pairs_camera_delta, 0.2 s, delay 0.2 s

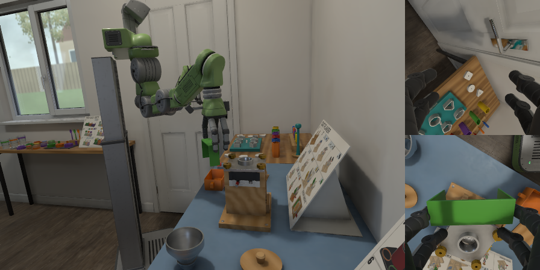R 44 28 828, 8 97 21, -23 -19 95, 98, tips 18 -58 146, 18 56 146, -18 43 146, -18 -45 146. L 23 -278 1896, 50 67 55, 56 -73 39, 98, tips 19 57 147, 18 -57 147, -18 -57 147, -18 57 147. Base. Camera 466, -8 -97 -21

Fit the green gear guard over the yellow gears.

R: position x=+58 y=-48 z=+57 rotation rx=-1.9 ry=-26.7 rz=-6.0 grip=-15 thumb thumb_x=+0 thumb_y=+8 thumb_z=+1 index index_x=+0 index_y=-13 index_z=+1 middle middle_x=+0 middle_y=+1 middle_z=+0 ring ring_x=+0 ring_y=+0 ring_z=+0 | L: position x=+0 y=+0 z=+0 rotation rx=-0.1 ry=+0.0 rz=+0.0 grip=+1 thumb thumb_x=+0 thumb_y=+0 thumb_z=+0 index index_x=+0 index_y=+0 index_z=+0 middle middle_x=+0 middle_y=+0 middle_z=+0 ring ring_x=+0 ring_y=+0 ring_z=+0 | base forward=+0 left=+0 turn_left=+0.0
